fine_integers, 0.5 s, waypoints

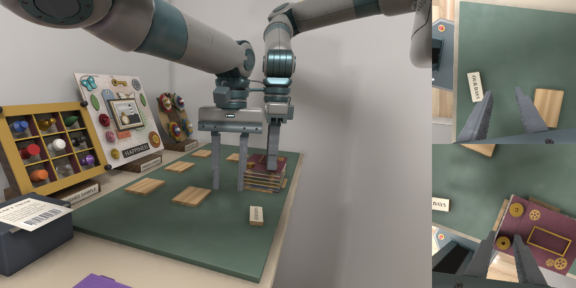R 396 -108 90, 0 0 -100, 39 -92 0, 34. L 427 80 83, 0 0 -100, 91 40 0, 41. Base. Camera 173 570 295, 49 -84 -22, -86 -51 3
39554,-10773,8961,30766,6310,3,3432,42705,7987,8349,17119,26297,-43,4143,0,0,0

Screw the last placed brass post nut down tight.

39012,-10997,8995,30766,6303,23,3431,42698,8010,8344,17117,26297,-42,4143,0,12,-2
